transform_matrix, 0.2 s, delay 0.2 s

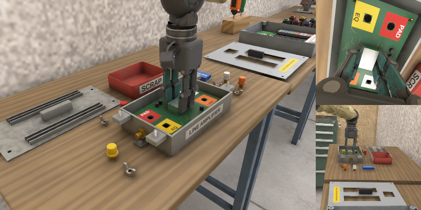R 684 -208 56, 0 0 -100, 98 -21 0, 31. Camera 466 253 352, 44 -73 -52, -86 -51 -1
matrix: 0.206 0.979 -0.002 0.684 0.979 -0.206 0.000 -0.208 -0.001 -0.002 -1.000 0.056; gripper: 0.031

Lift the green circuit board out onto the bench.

matrix: 0.211 0.978 -0.002 0.684 0.978 -0.211 0.001 -0.208 0.000 -0.002 -1.000 0.090; gripper: 0.000
